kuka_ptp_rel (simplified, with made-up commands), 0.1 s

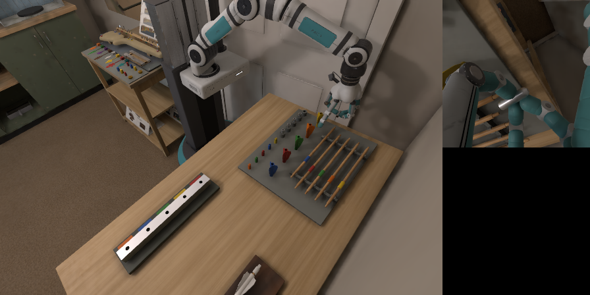R joints -17 43 69 -2 65 7, 709 184 60, 6 -2 -100, 98 18 6, 10, tips 0 -14 133, 101 -33 138, 7 10 133, -8 10 133, -102 -34 138. Torso joints 530. Base. Camera 977 -563 718, -55 34 -76, 63 76 -11

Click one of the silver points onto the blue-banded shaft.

PTP_REL {A1 0.14, A2 1.17, A3 -0.79, A4 -0.13, A5 0.02, A6 0.56}
GRIP(0.0)
